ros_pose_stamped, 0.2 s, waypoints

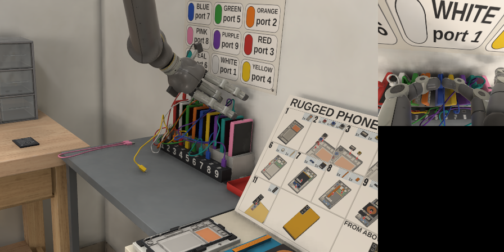R 800 -190 187, 73 -32 -61, -37 -93 5, 2, tips 0 -14 156, 30 121 160, 0 11 160, -30 121 160. Base. Camera -263 -810 473, 80 53 -29, 56 -83 4
pose: {position: {x: 0.8004, y: -0.1901, z: 0.1865}, orientation: {x: 0.882, y: -0.159, z: 0.430, w: 0.105}}
gripper: {position: 0.0016}
thumb: {thumb_x: 0.0000, thumb_y: -0.0136, thumb_z: 0.1561}
index: {index_x: 0.0303, index_y: 0.1215, index_z: 0.1598}
middle: {middle_x: 0.0000, middle_y: 0.0113, middle_z: 0.1598}
ring: {ring_x: -0.0303, ring_y: 0.1215, ring_z: 0.1599}
base: {forward: 0.0000, left: 0.0000, turn_left: 0.000}

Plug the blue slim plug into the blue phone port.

pose: {position: {x: 0.7988, y: -0.1912, z: 0.1785}, orientation: {x: 0.884, y: -0.160, z: 0.426, w: 0.109}}
gripper: {position: 0.0006}
thumb: {thumb_x: 0.0000, thumb_y: -0.0138, thumb_z: 0.1576}
index: {index_x: 0.0303, index_y: 0.1213, index_z: 0.1600}
middle: {middle_x: 0.0000, middle_y: 0.0099, middle_z: 0.1597}
ring: {ring_x: -0.0303, ring_y: 0.1192, ring_z: 0.1610}
base: {forward: 0.0000, left: 0.0000, turn_left: 0.001}
